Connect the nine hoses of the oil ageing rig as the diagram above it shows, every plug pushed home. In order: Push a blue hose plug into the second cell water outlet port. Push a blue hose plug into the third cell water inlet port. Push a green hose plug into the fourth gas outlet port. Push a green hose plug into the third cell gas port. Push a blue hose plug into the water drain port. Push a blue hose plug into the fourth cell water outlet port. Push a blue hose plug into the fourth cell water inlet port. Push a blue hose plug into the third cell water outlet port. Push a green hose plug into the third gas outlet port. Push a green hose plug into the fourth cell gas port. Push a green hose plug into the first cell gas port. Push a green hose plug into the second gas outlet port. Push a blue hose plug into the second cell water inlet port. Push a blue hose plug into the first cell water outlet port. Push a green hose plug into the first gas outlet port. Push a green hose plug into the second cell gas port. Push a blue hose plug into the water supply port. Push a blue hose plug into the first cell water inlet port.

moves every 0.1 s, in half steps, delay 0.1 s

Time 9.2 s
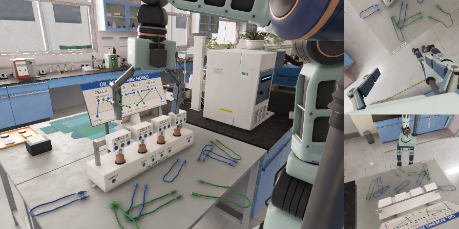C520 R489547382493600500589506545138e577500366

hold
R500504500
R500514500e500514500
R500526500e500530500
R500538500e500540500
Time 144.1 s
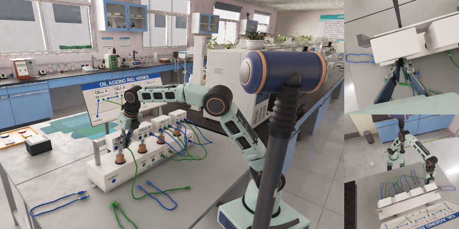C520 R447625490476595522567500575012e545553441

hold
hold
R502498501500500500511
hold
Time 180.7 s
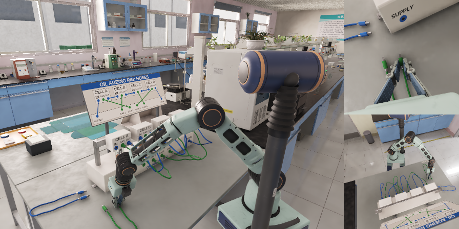C520 R445675448475592532578500562013e535561428

R503480497
R508460494501500496500
R520452486504498489500
R532462482508498482500
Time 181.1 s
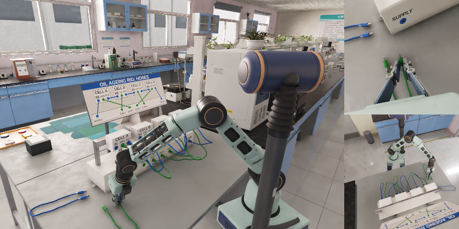C520 R446671447476592532578499562012e537560428

R537478490512496479500
R538494507513496475500
R536506532518494468500
R534508548521492463500
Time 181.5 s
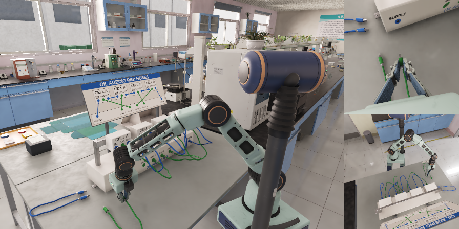C520 R454666446489592539575482564012e538559426

R533508558526492462500
R531506562527492465500
R529504561527490465500
R528504561529490466500
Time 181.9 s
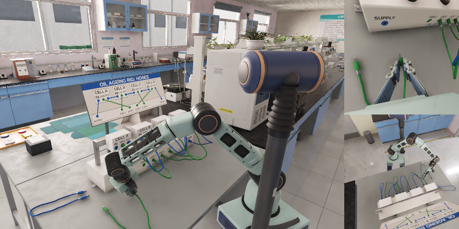C520 R461667457510583554562452562012e530566425

R528504561530490468500
R526502560531490471500
R524500559531490473500
R524502559531490473500
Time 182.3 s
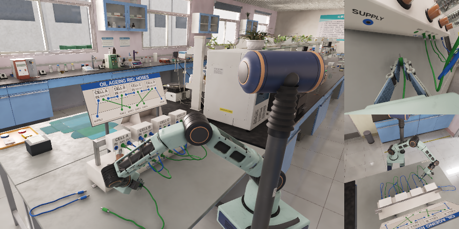C520 R467668471524565572543426552012e524575422

R522502559532492475500
R522502563533492478500
R524502572526494486500
R522502577517496493500
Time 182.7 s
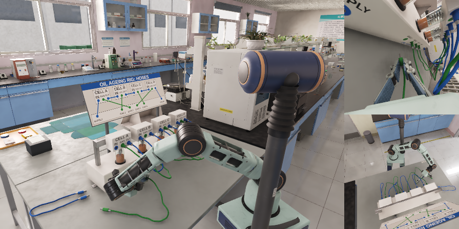C520 R472668484529541587524409534012e519584419

R515504573509498499500
R504504561506500502500
R492502542
R487502525
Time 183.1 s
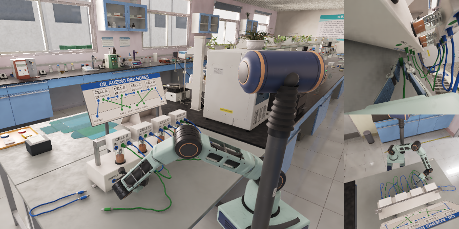C520 R475669499529531590522406526012e517586422

R492502512
R497502501500498500500
R499500497
hold
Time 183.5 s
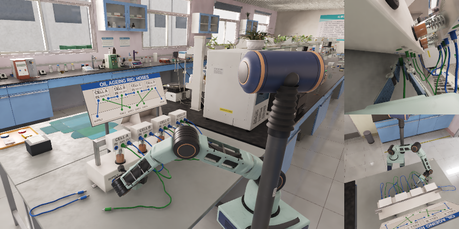C520 R473669503528532591522406526012e516588424

hold
R493496502
R487492506498500499500
R486496510
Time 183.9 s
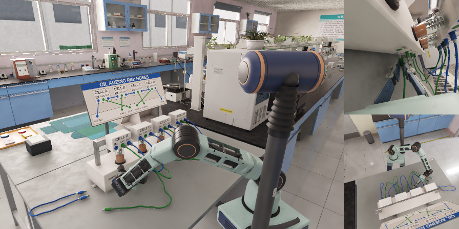C520 R472668503528532591522406526012e516588425

R487498512
R485500514500498500500
R484500516500496500500
R487500512
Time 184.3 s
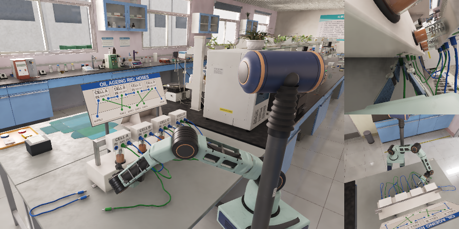C520 R470668505529532590521406527012e515589426

hold
hold
R484498516501494503500
R474496525501492503500
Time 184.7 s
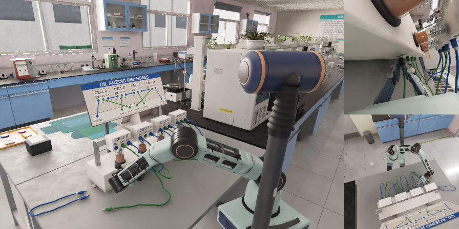C520 R469668506528532590521406527012e515590427

R470496530503492503500
R470496532503490503500
hold
R477494524
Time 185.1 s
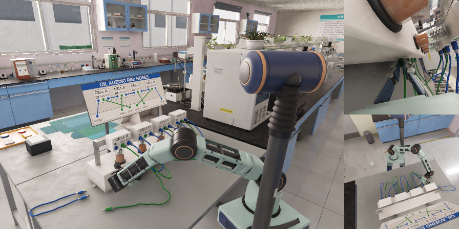C520 R467668507528532590521406527013e514591427

R477494524
R479496522
R490498509503494503500
R501500496501498503500
R504500495
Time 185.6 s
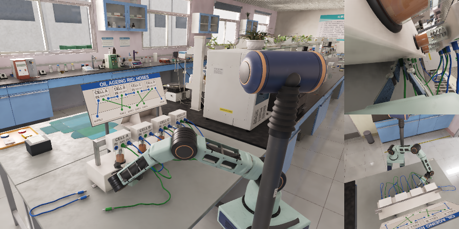C520 R467668507527532591521406527012e514590427

R504500495
hold
hold
R501498498500500500511
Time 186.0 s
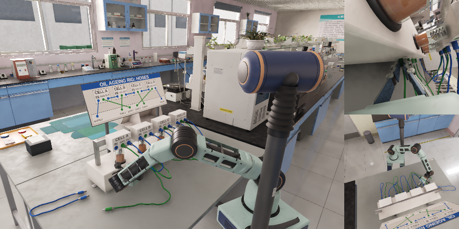C520 R467668507526532591522406527012e515589427

R500498500
hold
hold
hold
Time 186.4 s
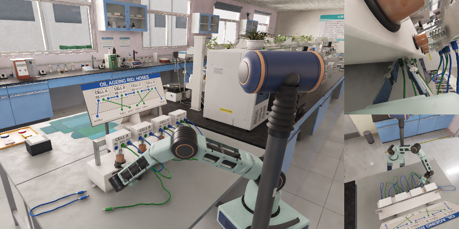C520 R468668507526532591522406527023e515589427

R488494481498500499500
R475486462494500500500
R463484447486496504500
R460488446478490507500
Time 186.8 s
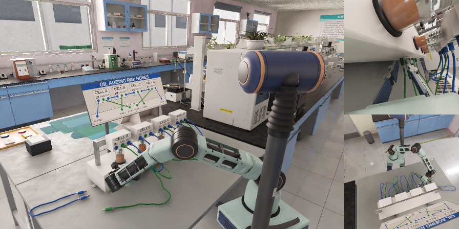C520 R464666502526536590522407531024e515589426

R465492449473486510500
R473496457470486513506
R478498460468486514500
R480498461468484512500
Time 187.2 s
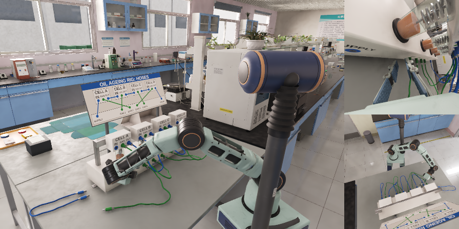C520 R457664491514555582525418551029e520580426

R480498461468484512500
R480498461468484512500
R480498459466484512500
R482498460466486512500
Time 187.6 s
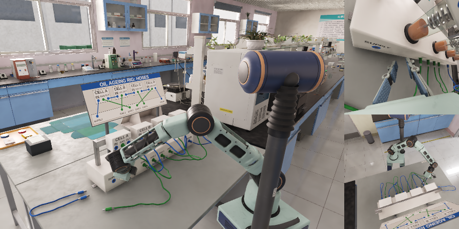C520 R452664482499573568524434572030e528569431

R483498458467486510500
R481500457467484510500
R482498455467484510500
R484498454467484510500
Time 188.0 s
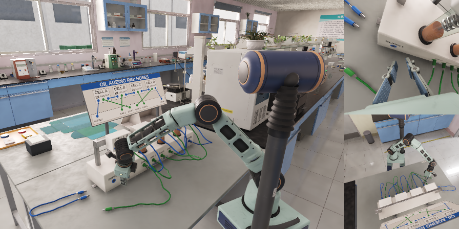C520 R448664473486587547519456588029e535561437

R483496452467482510500
R481496451466480507500
R481496451466480505500
R480496448466480505500
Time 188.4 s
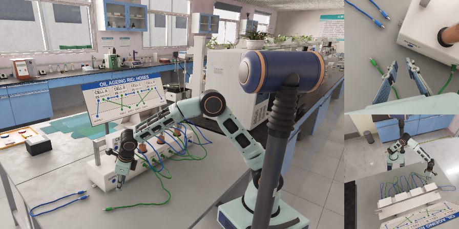C520 R445663463476595522508480598029e540558445

R483496445466480505500
R483494441469478504500
R480490431473478503500
R478486423482482502500
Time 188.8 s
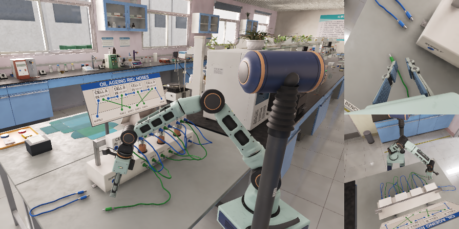C520 R441662450471596495493503600029e541559455

R482484426495490502500
R488482437506496502500
R498478463508500503500
R508478494506500502500
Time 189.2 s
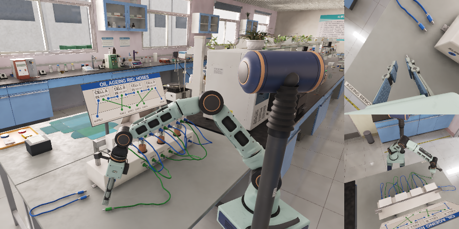C520 R437658435470595491486505599029e539560453

R513486524506500502500
R515494535
R511506529504500501500
R504512514
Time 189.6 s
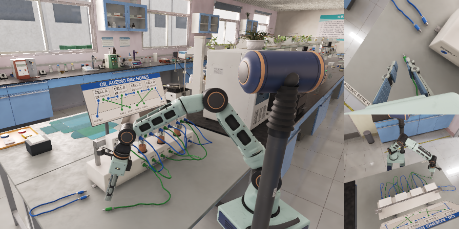C520 R440656440469595495486501599029e543557452

R499512502
hold
hold
hold
R499520504501496498500
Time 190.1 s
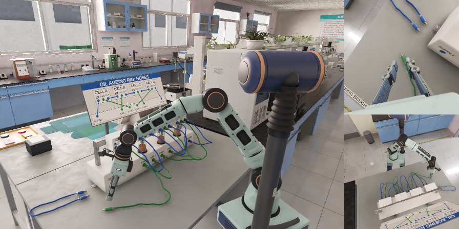C520 R440657441469595495486500599029e543557452

R498542506501490498500
R495558507500486500500
R495560507500486500500
R496552505500490500500
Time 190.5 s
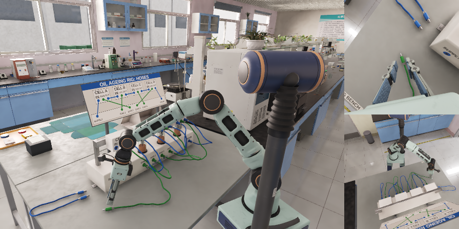C520 R440665442470595494480500598029e539560454

R497542501
R499530497500498500500
R499520497
hold
